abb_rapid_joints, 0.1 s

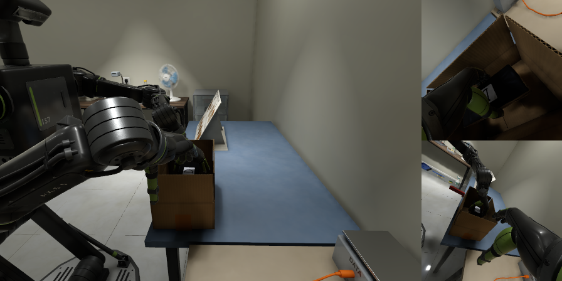R joints 60 44 -25 70 104 -97 -54, 525 -278 261, -1 31 -95, 23 92 30, 96, tips 15 -12 123, 21 105 124, 5 106 125, -13 107 121, -28 104 102. L joints 78 10 -86 82 52 -83 76, 532 -32 106, -18 0 -98, -98 -4 18, 72, tips 15 -2 125, 20 -89 125, 4 -89 125, -12 -88 122, -28 -102 103. Torso joints 428. Base. Camera 635 -676 498, -4 93 -37, 100 4 0
T_ROB_R: MoveAbsJ [59.9,44.3,-24.6,70.3,104.4,-97.2,-54.4], vmax, fine, tool0;
T_ROB_R: g_MoveTo 96.0;
T_ROB_R: Set_thumb [15.2,-12.0,123.1];
T_ROB_R: Set_index [21.0,105.5,123.9];
T_ROB_R: Set_middle [4.5,106.2,125.2];
T_ROB_R: Set_ring [-13.0,107.4,121.3];
T_ROB_R: Set_little [-27.8,104.2,102.3];
T_ROB_L: MoveAbsJ [77.9,9.7,-86.1,81.9,51.8,-83.1,75.6], vmax, fine, tool0;
T_ROB_L: g_MoveTo 71.6;
T_ROB_L: Set_thumb [15.2,-2.2,124.9];
T_ROB_L: Set_index [20.4,-88.8,125.5];
T_ROB_L: Set_middle [3.7,-88.9,125.2];
T_ROB_L: Set_ring [-12.2,-88.3,121.9];
T_ROB_L: Set_little [-28.3,-102.2,103.4];
Set_torso [428.4];
Set_base [0.0,0.0,0.0];

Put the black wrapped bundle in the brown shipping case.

T_ROB_R: MoveAbsJ [59.7,44.3,-24.5,70.4,104.4,-97.1,-54.4], vmax, fine, tool0;
T_ROB_R: Set_thumb [15.1,-12.4,123.1];
T_ROB_R: Set_index [21.0,105.5,124.2];
T_ROB_R: Set_middle [4.5,106.0,125.2];
T_ROB_R: Set_ring [-12.9,107.3,121.4];
T_ROB_R: Set_little [-27.8,104.4,102.6];
T_ROB_L: MoveAbsJ [75.2,9.3,-88.3,80.2,49.3,-79.9,76.5], vmax, fine, tool0;
T_ROB_L: g_MoveTo 56.9;
T_ROB_L: Set_thumb [14.3,-39.1,121.1];
T_ROB_L: Set_index [20.6,-66.1,123.5];
T_ROB_L: Set_middle [4.7,-76.2,123.8];
T_ROB_L: Set_ring [-11.5,-80.0,121.6];
Set_base [0.0,0.1,0.0];
